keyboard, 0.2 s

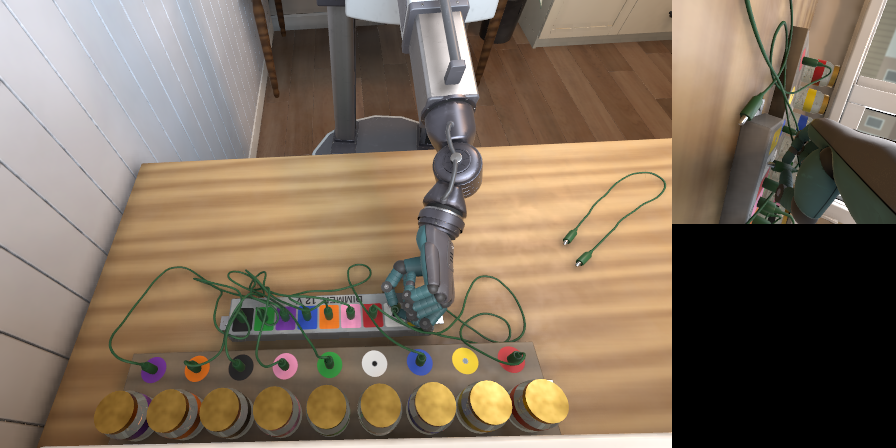R 54 529 196, -80 47 -38, 43 0 -90, 0, tips 13 37 104, 19 57 104, 7 32 69, -8 28 63, -17 31 56. Base. Camera 582, -4 83 56, 100 5 0

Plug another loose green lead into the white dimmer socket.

> a1 f1 s1
